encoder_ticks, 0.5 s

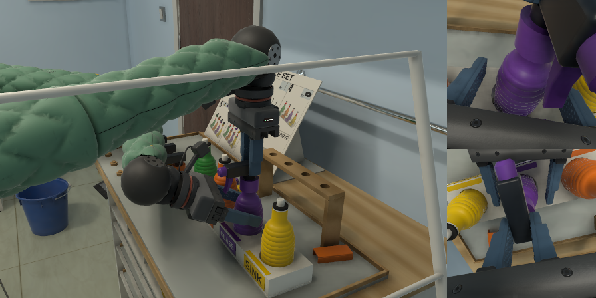R joints 100 44 -90 85 -84 98 -156, 885 -294 183, -1 0 -100, -30 96 0, 21. L joints 85 -2 -92 83 19 -91 -87, 881 -292 90, 91 10 -41, 11 -99 0, 78. Torso joints 569. Base. Camera 751 -969 498, 11 92 -38, 99 -12 0
3188,2546,1022,3015,1097,3158,278,21,3013,2023,999,2995,2259,1015,1062,78,569,0,0,2048

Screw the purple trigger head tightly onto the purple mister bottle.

3185,2547,1022,3017,1097,3153,282,0,3013,2021,1000,2993,2261,1010,1061,47,569,0,0,2048
